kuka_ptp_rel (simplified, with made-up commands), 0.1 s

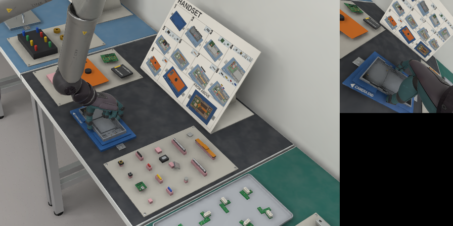R joints 16 75 11 116 1 -47 -16, 449 1 25, 0 1 -100, 100 -1 0, 78, tips 14 1 125, 23 94 125, 6 94 125, -10 43 56, -22 42 51. Torso joints 864. Base. Camera -64 -952 979, 48 59 -64, 81 -58 7

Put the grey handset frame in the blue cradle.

GRIP(88.1)
SET_thumb({thumb_x -0.1, thumb_y -2.3, thumb_z -0.1})
SET_index({index_x 0.0, index_y 1.9, index_z -0.1})
SET_middle({middle_x 0.0, middle_y 2.9, middle_z 0.0})
SET_ring({ring_x 0.1, ring_y -1.1, ring_z 2.2})
